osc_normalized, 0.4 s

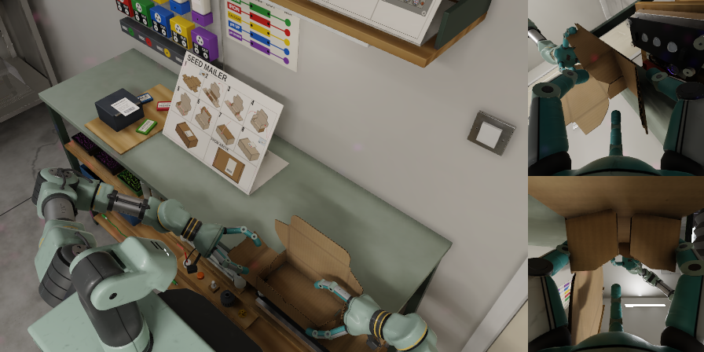R 464 -60 63, -1 90 -44, -87 21 45, 113, tips 0 -66 147, 68 46 144, -39 23 147. L 426 169 41, 36 -86 -37, -15 34 -93, 89, tips 0 55 146, 44 -26 147, -44 -25 146. Base. Camera -66 -347 1106, 51 47 -72, 68 -73 0

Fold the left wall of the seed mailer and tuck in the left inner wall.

[0.000, 0.000, 0.000, 0.000, 0.000, 0.000, -0.47, 0.003, -0.009, -0.003, 0.010, 0.019, -0.006, -0.018, 0.010, -0.004, 0.003, -0.099, 0.098, -0.003, -0.004, 0.006, -0.47, 0.000, 0.018, 0.000, 0.032, -0.017, 0.001, -0.032, -0.017, 0.001, 0.000, 0.000, 0.000]
